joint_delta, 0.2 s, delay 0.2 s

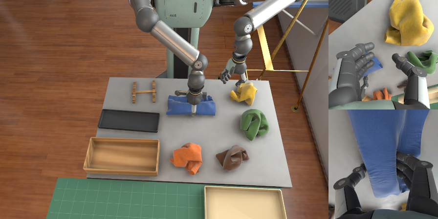R joints 109 -9 -126 71 -58 32 -7, 563 62 799, -3 0 -100, -100 1 3, 61, tips 0 -44 145, 23 33 147, 0 34 147, -23 36 147. L joints 131 44 -125 117 -74 22 33, 476 252 914, 1 1 -100, 57 82 1, 39, tips 0 29 145, 23 -28 147, 0 -28 147, -23 -28 147. Torso joints 608. Base. Camera 1269 -16 1870, -54 -6 -84, -5 100 -4

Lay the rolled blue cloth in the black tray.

R515503507506491509499486t500528495i500486497m500486497r500485497 L500500500501500500500499t500500500i500500500m500500500r500500500
